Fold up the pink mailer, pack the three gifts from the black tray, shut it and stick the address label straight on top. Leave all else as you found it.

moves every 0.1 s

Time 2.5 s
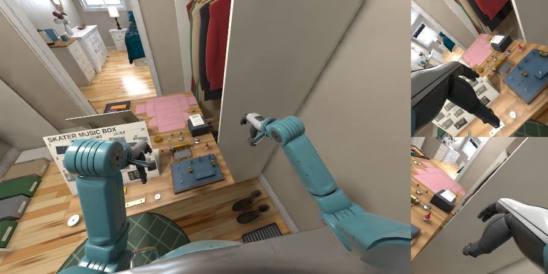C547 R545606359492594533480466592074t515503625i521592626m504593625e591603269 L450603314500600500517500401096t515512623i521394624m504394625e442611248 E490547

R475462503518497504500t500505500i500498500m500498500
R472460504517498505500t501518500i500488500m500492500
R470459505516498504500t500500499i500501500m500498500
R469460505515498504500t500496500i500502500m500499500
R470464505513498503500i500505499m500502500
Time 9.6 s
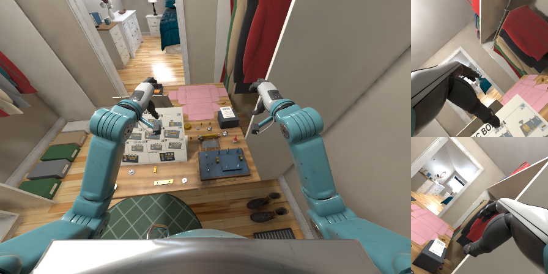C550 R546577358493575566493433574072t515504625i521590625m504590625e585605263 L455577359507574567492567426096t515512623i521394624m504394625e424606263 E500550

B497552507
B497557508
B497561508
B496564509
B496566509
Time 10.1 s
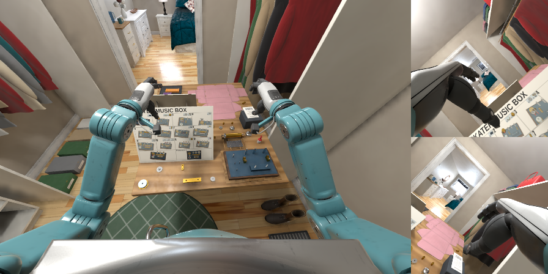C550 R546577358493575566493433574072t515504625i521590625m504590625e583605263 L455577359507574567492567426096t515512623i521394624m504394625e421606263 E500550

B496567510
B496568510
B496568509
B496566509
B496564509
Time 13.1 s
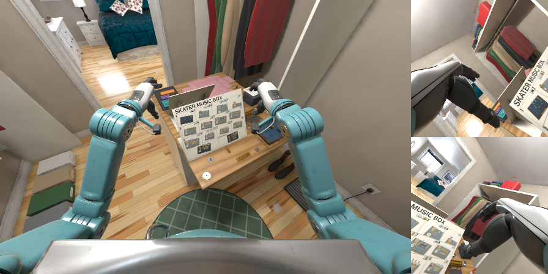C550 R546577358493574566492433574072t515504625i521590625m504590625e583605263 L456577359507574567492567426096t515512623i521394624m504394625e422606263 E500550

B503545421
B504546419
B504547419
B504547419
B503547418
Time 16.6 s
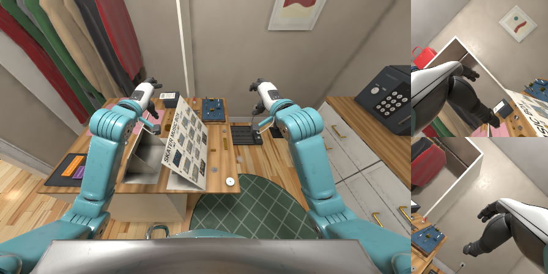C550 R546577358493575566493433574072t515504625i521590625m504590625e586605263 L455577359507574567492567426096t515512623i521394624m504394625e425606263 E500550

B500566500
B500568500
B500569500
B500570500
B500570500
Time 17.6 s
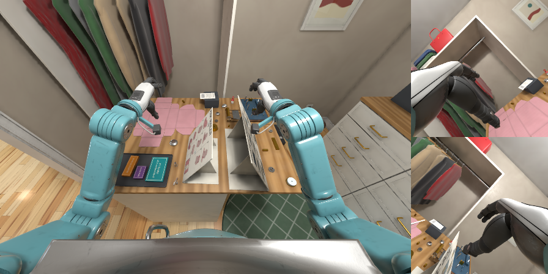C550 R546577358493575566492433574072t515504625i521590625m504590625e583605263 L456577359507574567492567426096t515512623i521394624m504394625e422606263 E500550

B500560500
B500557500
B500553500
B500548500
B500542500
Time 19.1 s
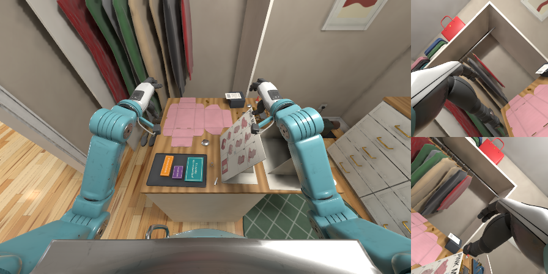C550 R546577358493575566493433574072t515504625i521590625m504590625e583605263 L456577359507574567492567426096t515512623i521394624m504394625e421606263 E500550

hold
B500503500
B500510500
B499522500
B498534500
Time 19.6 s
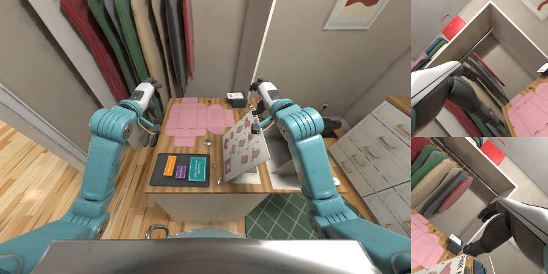C550 R545577358492575566493433574072t515504625i521590625m504590625e582605263 L455577359507574567492567426096t515512623i521394624m504394625e420606263 E500550

B498543500
B498551500
B498557499
B498561499
B498563500
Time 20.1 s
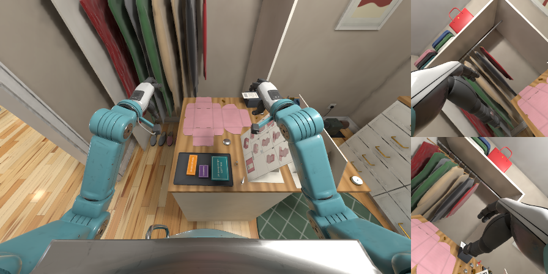C550 R546577358493575566493433574072t515504625i521590625m504590625e583605263 L455577359507574567492567426096t515512623i521394624m504394625e421606263 E500550

B497563500
B497561499
B498557499
B498550500
B498542500
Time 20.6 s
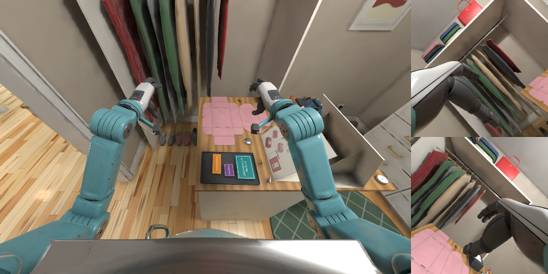C550 R546577358493575566492433574072t515504625i521590625m504590625e584605263 L456577359507574567492567426096t515512623i521394624m504394625e422606263 E500550

B499533500
B500522500
B500511500
B500503498
B499503493
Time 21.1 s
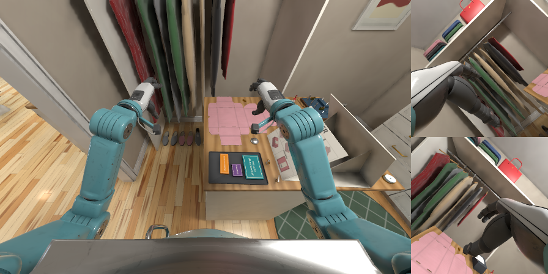C550 R546577358493575566493433574072t515504625i521590625m504590625e583605263 L456577359507574567492567426096t515512623i521394624m504394625e421606263 E500550

B499507487
B499513480
B499517473
B499521467
B499524461
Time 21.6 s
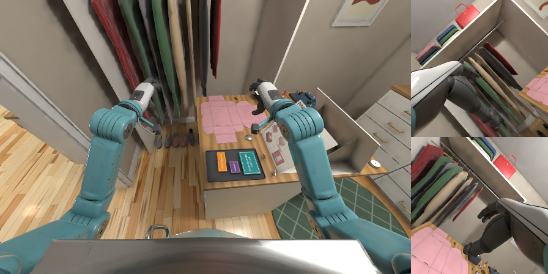C550 R546577358493575566493433574072t515504625i521590625m504590625e584605265 L455577359507574567492567426096t515512623i521394624m504394625e422606262 E500550

B499527455
B499530450
B499534445
B499537440
B499539436
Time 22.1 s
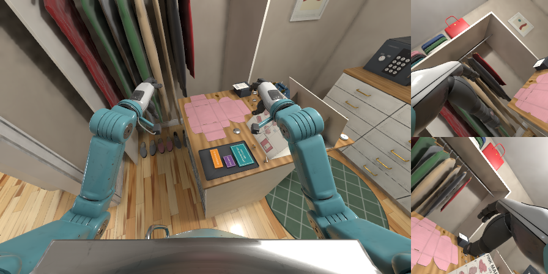C550 R546577358493574566492433574072t515504625i521590625m504590625e583605263 L456577359507574567492567426096t515512623i521394624m504394625e421606263 E500550

B500541432
B500543428
B500545425
B499546423
B499547421
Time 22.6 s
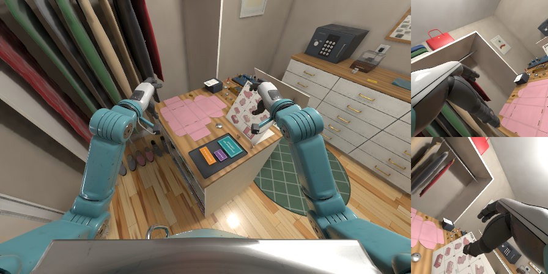C550 R546577358493574566492433574072t515504625i521590625m504590625e585605266 L456577359507574567492567426096t515512623i521394624m504394625e423606261 E500550

B500549419
B500550418
B500549418
B500549419
B500549420
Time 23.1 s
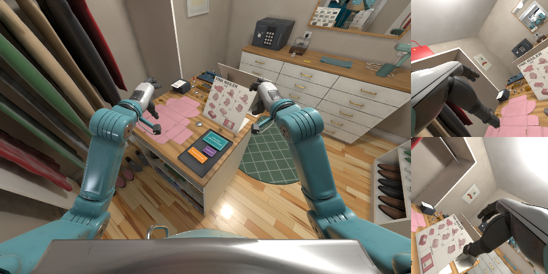C550 R546577358492574566492433574072t515504625i521590625m504590625e584605266 L456577359507574567492567426096t515512623i521394624m504394625e423606261 E500550

B500548421
B500546422
B499545424
B499544428
B499542431
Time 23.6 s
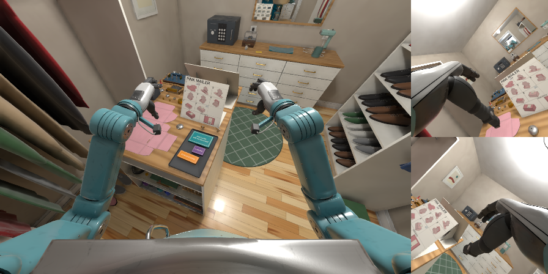C550 R546577358493574566492433574072t515504625i521590625m504590625e584605266 L456577359507574567492567426096t515512623i521394624m504394625e423606261 E500550

B500539435
B500536439
B499534444
B498531449
B499528454
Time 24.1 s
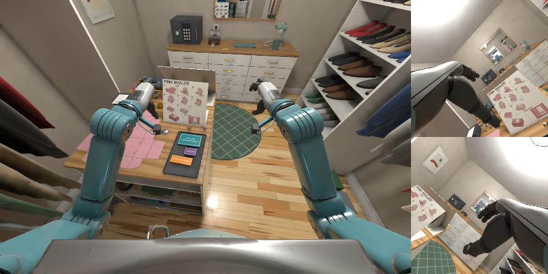C550 R546577358493574566492433574072t515504625i521590625m504590625e584605265 L456577359507574567492567426096t515512623i521394624m504394625e423606262 E500550

B499524459
B499520466
B499517472
B499513478
B499509485
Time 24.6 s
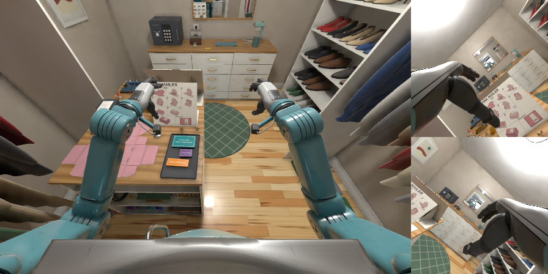C550 R546577358493574566492433574072t515504625i521590625m504590625e583605263 L456577359507574567492567426096t515512623i521394624m504394625e422606263 E500550

B500505492
B500503497
B498507500
B496517501
B494527500
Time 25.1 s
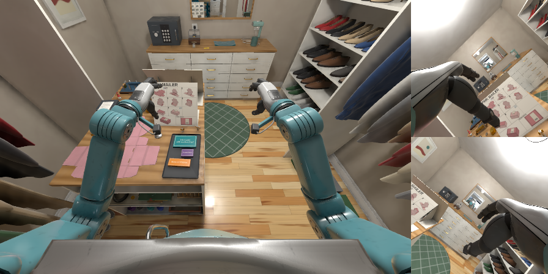C550 R545577358492575566493433574072t515504625i521590625m504590625e583605264 L455577359507574567492567426096t515512623i521394624m504394625e422606263 E500550

B492537499
B490545500
B489551500
B488556500
B486560500
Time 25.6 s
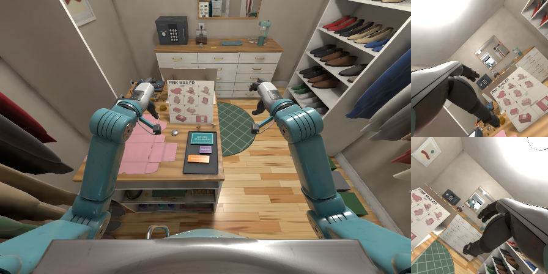C550 R546577358493575566493433574072t515504625i521590625m504590625e586605264 L455577359507574567492567426096t515512623i521394624m504394625e425606264 E500550

B486563500
B486564500
B486563500
B486561499
B487558499
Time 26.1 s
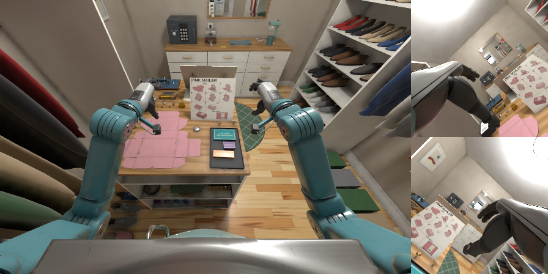C550 R546577358493575566492433574072t515504625i521590625m504590625e583605263 L456577359507574567492567426096t515512623i521394624m504394625e422606263 E500550

B488552500
B490546500
B492538500
B494529500
B495520500
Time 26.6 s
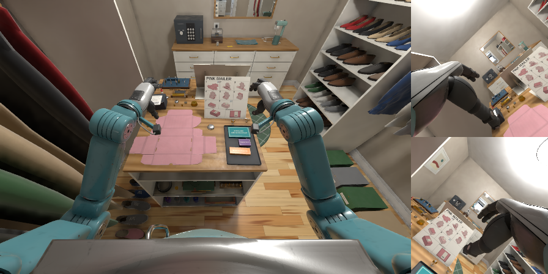C550 R546577358493575566492433574072t515504625i521590625m504590625e584605263 L456577359507574567492567426096t515512623i521394624m504394625e422606263 E500550

B497511500
hold
hold
hold
hold
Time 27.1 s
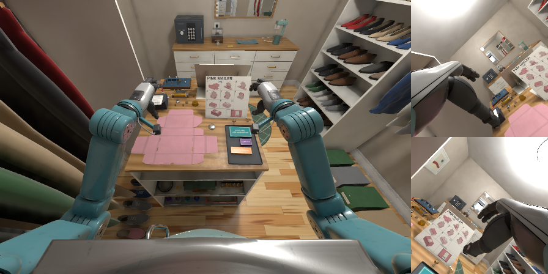C550 R546577358493575566493433574072t515504625i521590625m504590625e583605263 L455577359507574567492567426096t515512623i521394624m504394625e421606263 E500550

hold
hold
hold
hold
R500504500e497505500 L500504500e502505500
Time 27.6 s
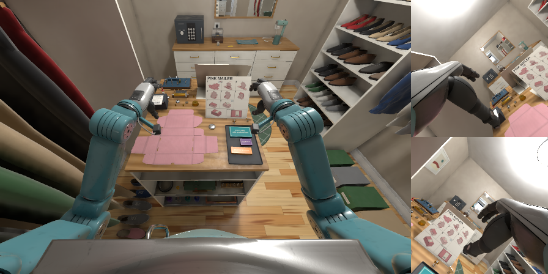C550 R546577358493574566492433574072t515504625i521590625m504590625e583604263 L456577359507574567492567426096t515512623i521394624m504394625e421606263 E500550

R500511500e495513499 L500511500e504512500
R500518500e494521500 L500518500e505520500
R500523501e494525499 L500523501e505524499
R500528501e494527496 L500528501e504526497
R500527500e495526497 L500527500e503525497
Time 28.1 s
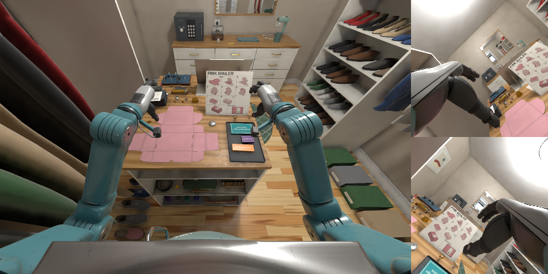C550 R546578357493575566492433574072t515504625i521590625m504590625e580606261 L456578357507574567492567426096t515512623i521394624m504394625e424608260 E500550

R500523500e496524500 L500523500e503524500
R500522500e497523501 L500521500e503523501
R500521500e497523501 L500521500e502523502
R500521500e497523502 L500522500e502523502
R500521500e497523502 L500521500e503523502
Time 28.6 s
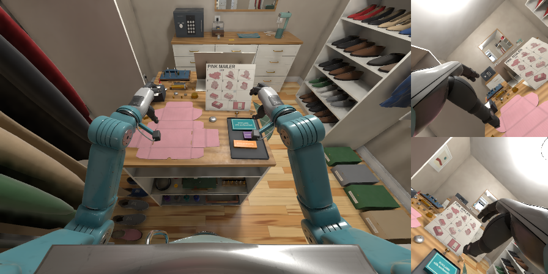C550 R546579354493575566492433574072t515504625i521590625m504590625e578608258 L456579355507574567492567426096t515512623i521394624m504394625e425609258 E500550

R500522500e496523501 L500521500e503523502
R500521500e496523501 L500520500e503523502
R500517500e496522504 L500517500e503522504
R500510499e496518507 L500510499e503518507
Re496509505 Le502509505
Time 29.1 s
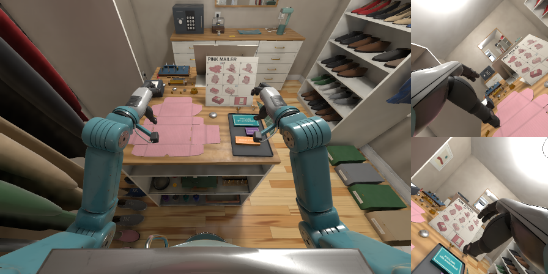C550 R546577351493575566492433574072t515504625i521590625m504590625e577608257 L456577352507574567492567426096t515512623i521394624m504394625e426609257 E500550

R500500500
hold
R500501500
hold
R499503502498500500500t500495500i500504500m500505500 L499503503498500500500t500499500i500501500
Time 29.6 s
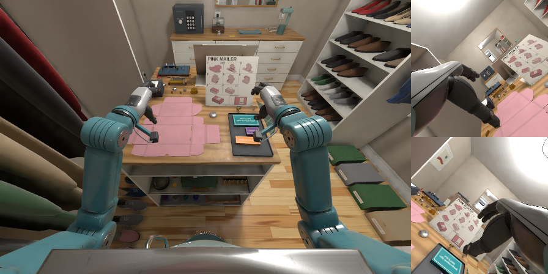C550 R546576351493575566492434574072t515504625i521590625m504590625e576608257 L456576352507574566492567426096t515512623i521394624m504394625e427609257 E500550

R497508508494500500500t500490500i500510500m500510500 L496509509493499500500t500494501i500504501m500502500e492494511
R493513514490501499500t500487499i500511500m500513500 L491514515489499501500t500499500i500502501m500501500
R488517518488501499500i500507500e500489524 L483519519487499501500i500499500m500502500
R483519518488501499500i500505500e503487526 L478521519487499501500i500499500
R480520518488501499500e501486526 L474521517488499501500t500501500
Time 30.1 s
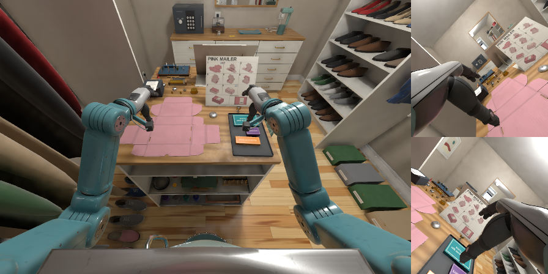C550 R540585359495586551493449586096t515490624i521604625m504604625e575604267 L448586359505586550493550414096t515510623i521396625m504396625e422605264 E500550

R477521517488500499500e495486524 L472521516488499501500
R475521517488500499500e496484524 L470521515489499501500
R474522516489501499500e497483525 L469521515489499501500
R475522515489501499500e498482524 L469521514490499501500
R475522514489500500500e496480523 L469520513490499500500
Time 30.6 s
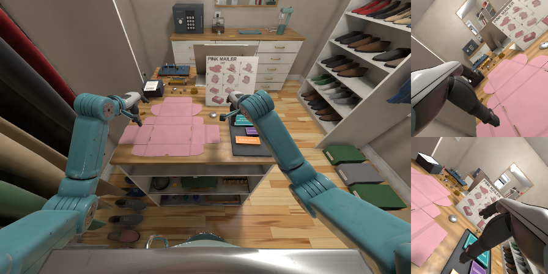C550 R528596366497594533493467594096t515490624i521603625m504604625e573596280 L433596366503594533493533406096t515510623i521396625m504396625e414599270 E500550

R474521514490500500500e493479523 L469521512490499500500
R474522513490500500500e491479522 L470522512490499501500
R475524513490501500500e484481520 L470523512490499501500
R476524513489501499500 L471523512490499501500
R476525512489500499500 L472524512489499501500
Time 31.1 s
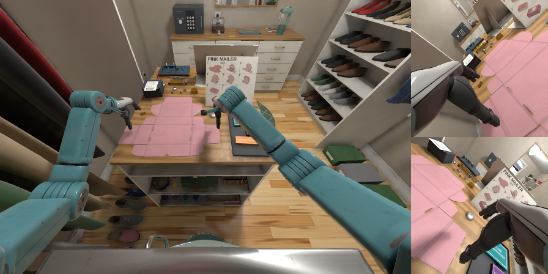C550 R515609373499599513495486599096t515490624i521603625m504604625e565585291 L417608372502599514495514401096t515510623i521396625m504396625e409593276 E500550

R478526512489500500500 L473526511489499501500
R482528511488501500500 L476528511488498501500
R485528510488501499500e472477512 L480528510488498502500
R489525508489500499500e476474512 L487526508489499502500
R496519506492500499500e481477509 L493521506491499501500
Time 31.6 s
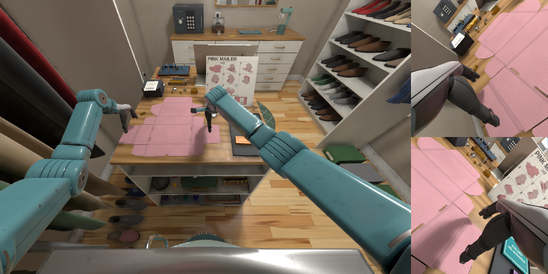C550 R506623377501600491495509600096t515490624i521603625m504604625e549574298 L406623377500600492497492400096t515510623i521396625m504396625e410582286 E500550

R499510502496501500500 L497511503495499501500
hold
L500500499500500500500
hold
hold
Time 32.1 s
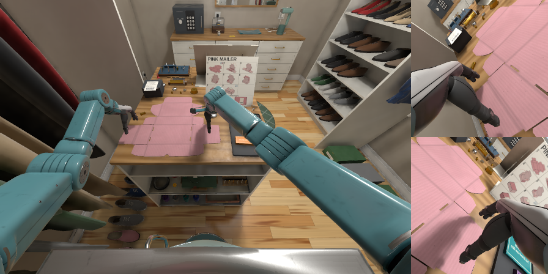C550 R505626378500599488496512599096t515490624i521603625m504604625e547571299 L405626377500599488497488401096t515510623i521396625m504396625e412580289 E500550

R500506500 L500506501
R500512500 L500511501
R500514500e498499500 L501514500
R500514500e499498501 L500514500
R501512500e498498501 L500513500
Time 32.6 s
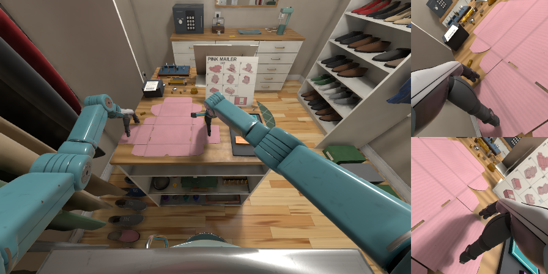C550 R506631378501599488496512599096t515490624i521603625m504604625e546571298 L405631378500599488497488401096t515510623i521396625m504396625e413580289 E500550

R500510499e498500500 L500510499
R500505495e508505499 L501506494
R501502488e520511499 L502503487
R504501481e530514498 L503502479
R506501476e532515495 L505502475
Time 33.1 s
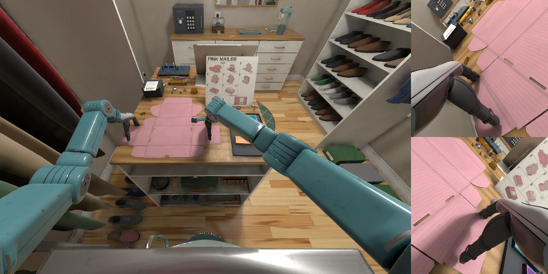C550 R506634372501599489496511599096t515490624i521603625m504605625e553575298 L406633372499599489497489401096t515510623i521396625m504395625e411586283 E500550

R507501474e530515493 L507502473
R507501473 L507502472
R507501474 L507502472
R507501474 L507502472m500502501
R507501474 L507502472
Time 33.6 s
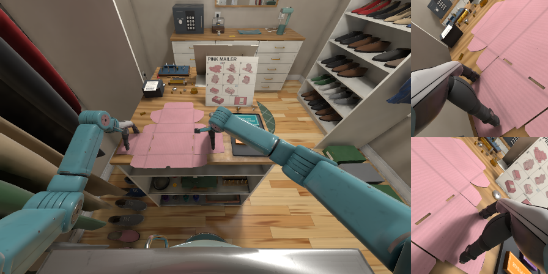C550 R510634358500599489496511599096t515490624i521603625m504605625e567582293 L409633358499599489497489401096t515510623i521395625m504395625e407595270 E500550

R508501474 L507502472
R507501474e516512488 L507502473
R507501474e514512488 L507502473
R507501476m500498501 L506502473
R506501479 L506502476m501503500
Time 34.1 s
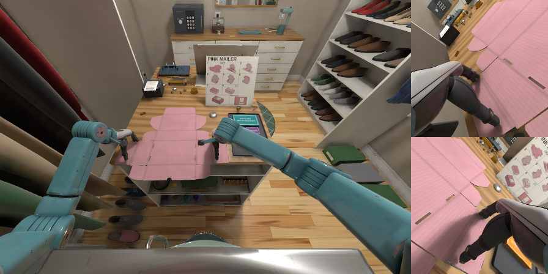C550 R514633344500599489496511599096t515490624i521603625m504605625e576588287 L413633344499599489497489401096t515510623i521396625m504395625e405601258 E500550

R504501487m500497501 L504502485
Rm500497500
Li500501500
L500502499
hold
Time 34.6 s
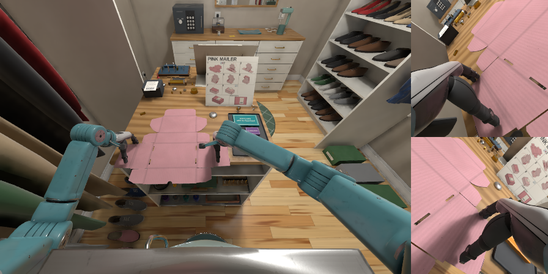C550 R514633342500599489496511599096t515490624i521603625m504604625e578589286 L413633342499599489497489401096t515510623i521396625m505397625e404601255 E500550

Lm500501500e495497500
Le491494500
hold
Lm499500501
Rm499498501 L500502499
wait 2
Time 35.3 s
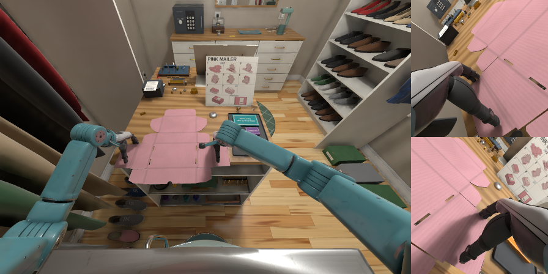C550 R514634342500599488496512599096t515490624i521603625m504604625e578589286 L413633342499599489497489401096t515510623i521396625m504396625e402600254 E500550

R500490504498501502500t500507501i500496500m500499500 L506491498501499497500
R500479508497503505500t500512501i500491500m500500499 L513481496504498494500
R501476511497507510500t500513501i500491500m500501500 L520478494507497490500i500499500
R501483512496509513500t500510500i500494499 L526483491510497487500m500499499
R502487513495510514500t500509499i500493499 L531488489511497485500
